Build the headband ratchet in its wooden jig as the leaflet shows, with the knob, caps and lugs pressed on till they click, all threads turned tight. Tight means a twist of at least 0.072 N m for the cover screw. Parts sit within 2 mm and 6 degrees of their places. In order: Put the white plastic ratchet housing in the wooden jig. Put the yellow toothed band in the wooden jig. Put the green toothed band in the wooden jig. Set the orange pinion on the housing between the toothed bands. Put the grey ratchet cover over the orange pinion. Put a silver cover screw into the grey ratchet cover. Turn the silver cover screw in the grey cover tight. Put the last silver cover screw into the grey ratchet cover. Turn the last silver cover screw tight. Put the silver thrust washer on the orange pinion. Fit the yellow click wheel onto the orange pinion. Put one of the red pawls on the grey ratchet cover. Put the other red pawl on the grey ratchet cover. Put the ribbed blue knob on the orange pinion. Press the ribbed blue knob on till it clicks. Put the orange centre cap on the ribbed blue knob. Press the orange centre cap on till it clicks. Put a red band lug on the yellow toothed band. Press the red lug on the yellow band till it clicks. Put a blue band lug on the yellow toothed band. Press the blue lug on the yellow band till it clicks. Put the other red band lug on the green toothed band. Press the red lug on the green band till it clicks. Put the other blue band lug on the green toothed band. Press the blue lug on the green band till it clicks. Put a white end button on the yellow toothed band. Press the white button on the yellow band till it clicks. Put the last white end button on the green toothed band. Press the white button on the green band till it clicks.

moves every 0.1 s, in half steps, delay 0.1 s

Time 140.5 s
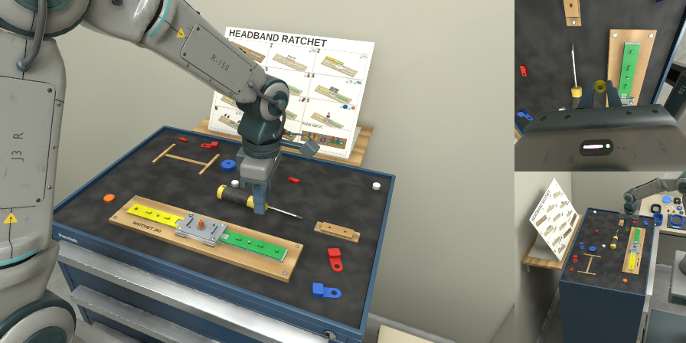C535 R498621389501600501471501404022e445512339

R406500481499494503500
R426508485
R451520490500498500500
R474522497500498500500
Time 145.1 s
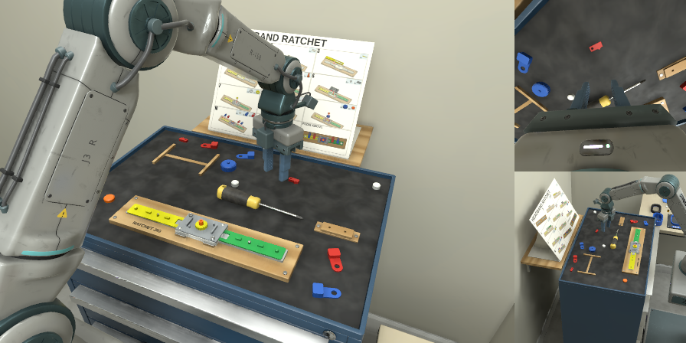C535 R511624423500600500569500428040e463528360

R538532537502466499500
R518530518502480499500
hold
hold
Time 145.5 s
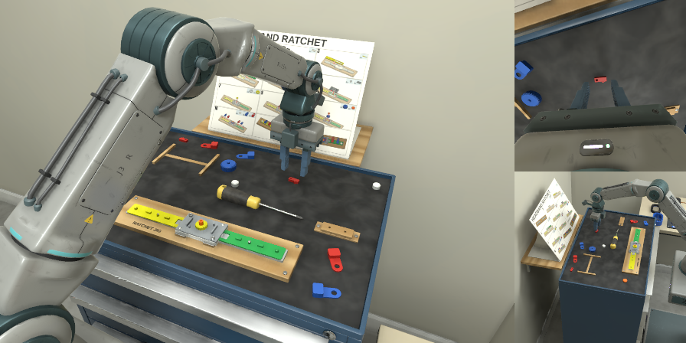C535 R521630432500600501586501450040e472539366

R499498498499500498500
R500500500
hold
R500506500
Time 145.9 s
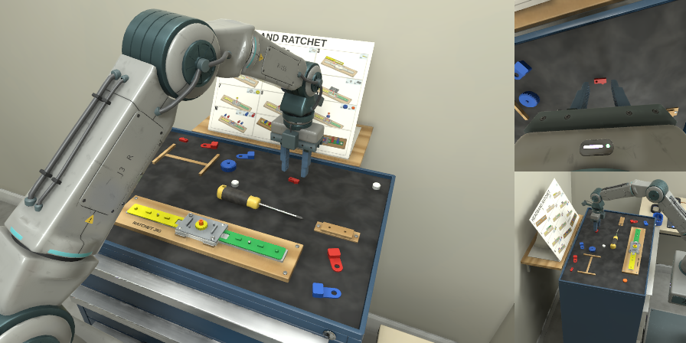C535 R521629432500600500586500450040e472539366

R502516499
R502522499500498500500
R502522499
R500516500
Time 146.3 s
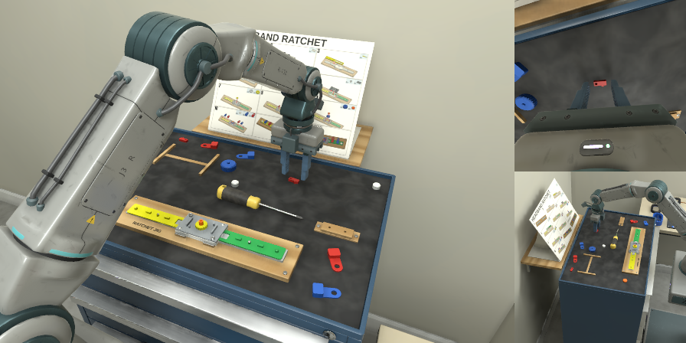C535 R521632432501600500587500450040e473540367

R501510502
R501506502
R500502500
hold
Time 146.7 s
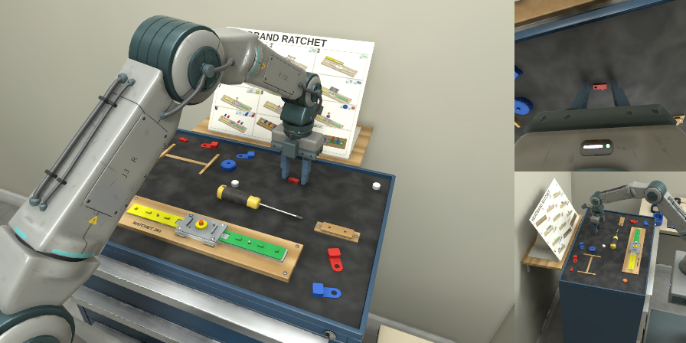C535 R521635433501600500587500450040e473541368

hold
hold
R500500500500500500460
hold
hold
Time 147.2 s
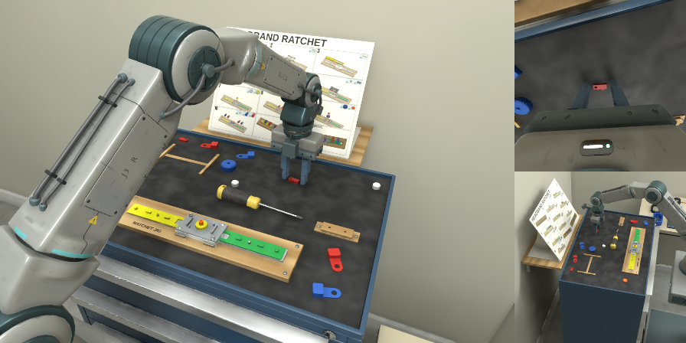C535 R521635432501600500587500450025e473541368

hold
R496484497500502500500
R492460493500508500500
R476444474502524499500
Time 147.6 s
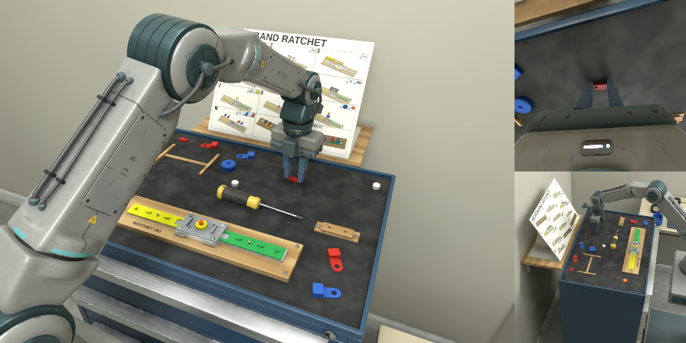C535 R520633432501600500586500449025e473540367

R452444448501548502500
R435456429501564502500
R425478419500570500500
R420494414498570501500
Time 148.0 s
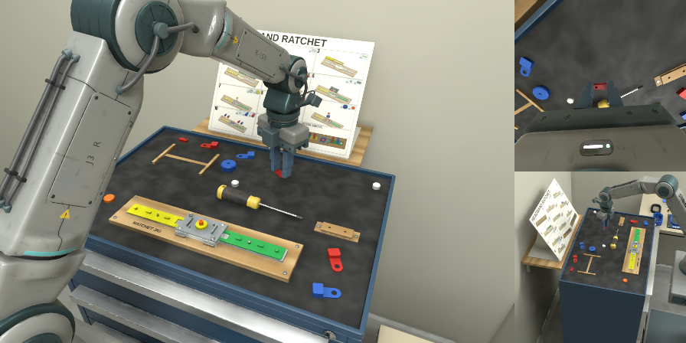C535 R510623420501600502561501421025e463528359

R420498414499570503500
R420500414499570503500
R421500414500572500500
R422500418500570500500
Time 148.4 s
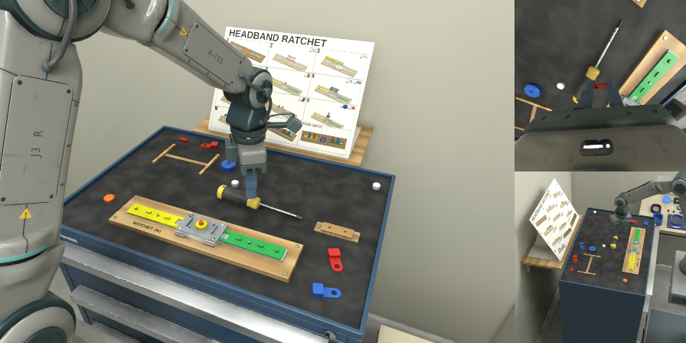C535 R492623401500600501513501401025e448516346

R428500420499564503500
R442508435499554503500
R462520458498540501500
R479522479498524501500
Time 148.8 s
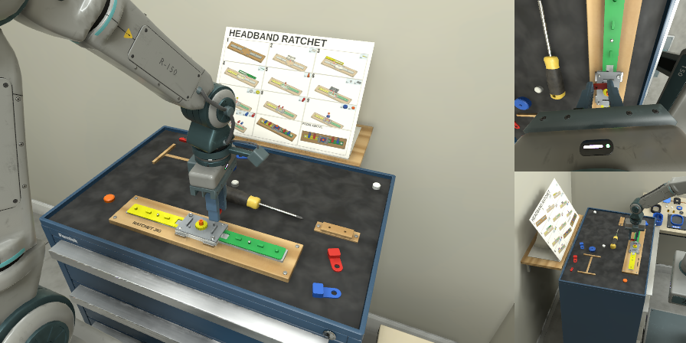C535 R477625385500600501466501406025e437509331

R492512493500510500500
hold
hold
hold
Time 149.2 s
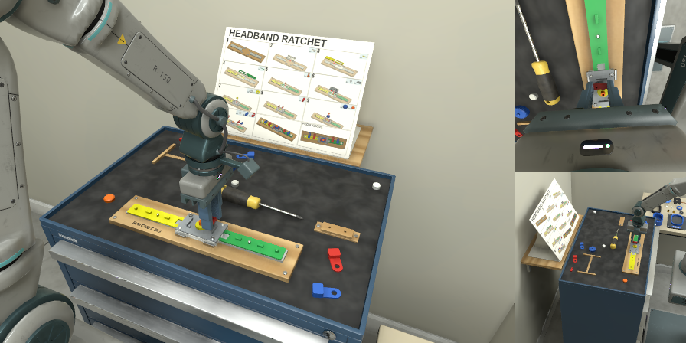C535 R476626384500600501461501408025e437509331

hold
R500502500
R500504500
R500506500
R500506500
R500506500
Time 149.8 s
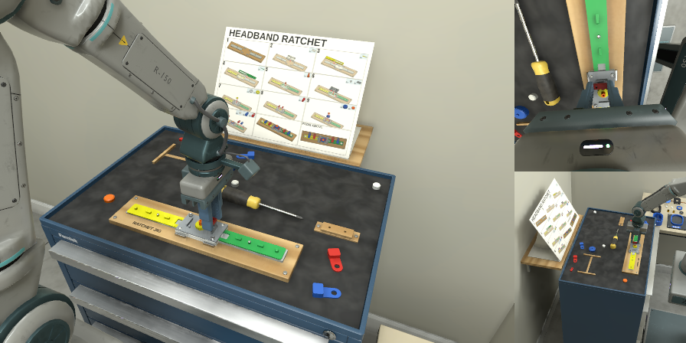C535 R476627384500600501462501408025e437509332

R500506500
R500506500
R500506500
hold
